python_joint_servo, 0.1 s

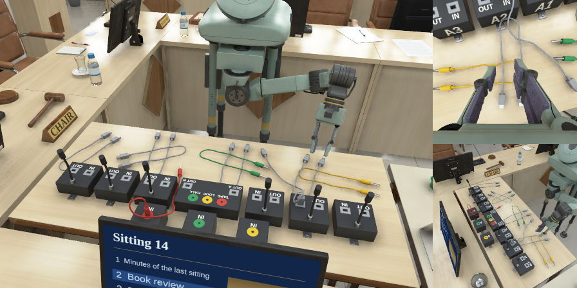R joints -94 102 62 90 70 90 12, 660 337 116, 44 -13 -89, -28 -96 0, 32. Torso joints 432. Base. Camera 1645 162 827, -79 -14 -60, -19 98 1
arm.servo_j([-1.637, 1.784, 1.084, 1.571, 1.220, 1.578, 0.210])
arm.gripper.move(0.032)
torso.move(0.432)
base.move(0.000, 0.000, 0.000)

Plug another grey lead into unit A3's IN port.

arm.servo_j([-1.600, 1.855, 1.133, 1.499, 1.203, 1.704, 0.249])
